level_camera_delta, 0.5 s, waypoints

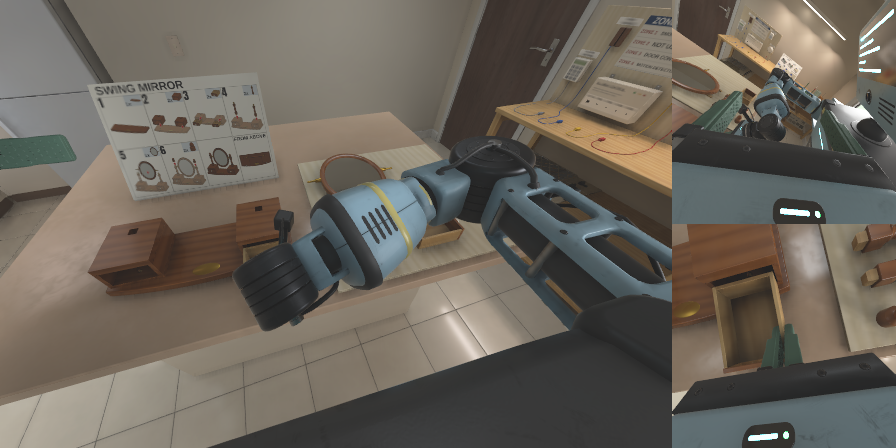R -95 396 242, -15 82 56, 96 -1 27, 4. L -210 73 123, 92 7 39, 38 -37 -85, 110. Base. Camera 448, 0 72 69, 100 0 0

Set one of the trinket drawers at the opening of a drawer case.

R496501513500500500496 L500500500500500500500 B500500500
